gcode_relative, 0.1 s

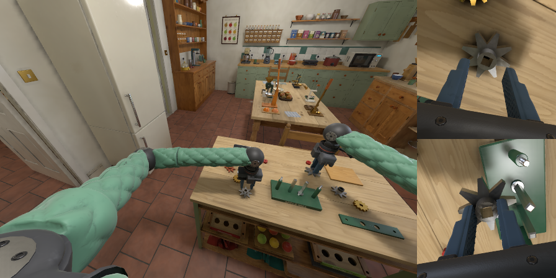R 770 -327 967, 0 -1 -100, -100 -2 0, 25. L 647 -23 861, 0 0 -100, 19 -98 0, 40. Base. Camera 148 24 1500, 77 25 -58, 31 -95 -1

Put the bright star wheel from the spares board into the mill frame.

T1 G91 G1 X-14.3 Y19.4 Z1.8 A0.0 B0.0 C0.0 S0.4
